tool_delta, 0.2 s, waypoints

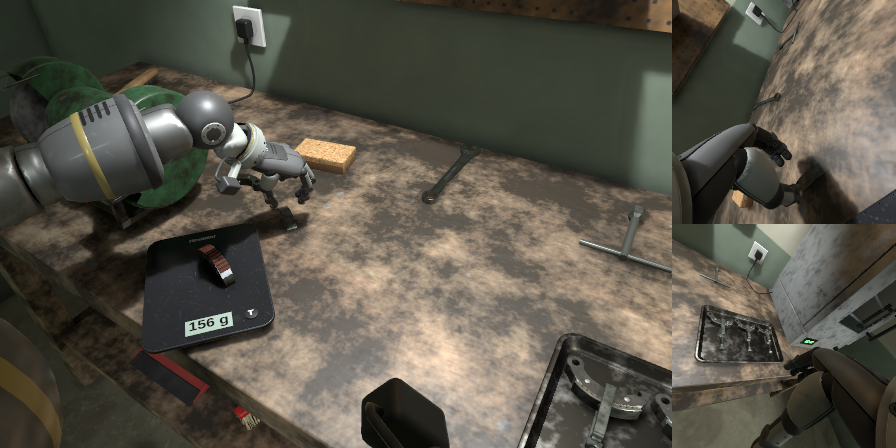R 114 282 36, 0 100 0, 98 0 19, 81, tips 13 -10 103, 18 89 104, 3 90 105, -11 90 102, -24 88 86. L -101 447 618, -9 97 24, -94 0 -33, 30, tips 13 -18 105, 19 -61 105, 5 -61 105, -8 -34 55, -18 -33 50. Camera 497, -3 63 78, 100 5 0

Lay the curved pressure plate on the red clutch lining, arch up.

R500500500 L502500509501499500499t500499500i500500500r500500500l500500500
